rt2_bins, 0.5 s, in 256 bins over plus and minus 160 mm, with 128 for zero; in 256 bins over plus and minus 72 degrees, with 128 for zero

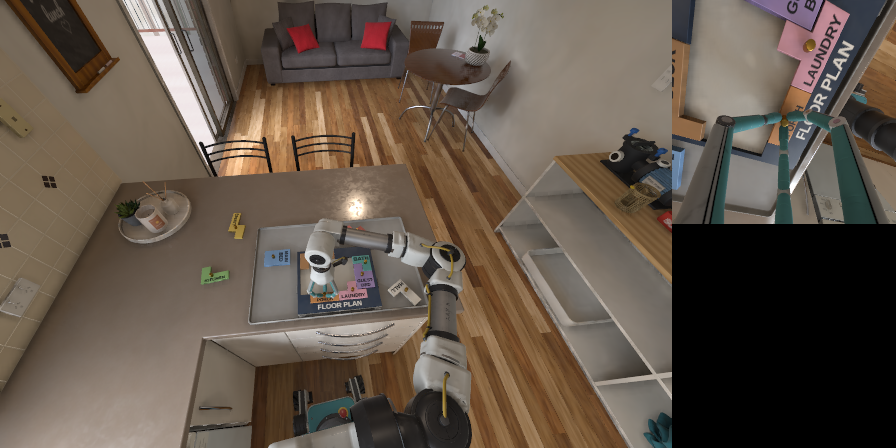R 456 -52 39, -5 0 -100, -97 25 5, 11, tips 0 -11 199, 10 6 200, -11 6 199. Base. Camera 88 -22 960, 59 -12 -80, -20 -98 0

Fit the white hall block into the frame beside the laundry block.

0 127 126 143 128 128 128 220 128 122 128 134 131 128 124 131 128 128 128 128
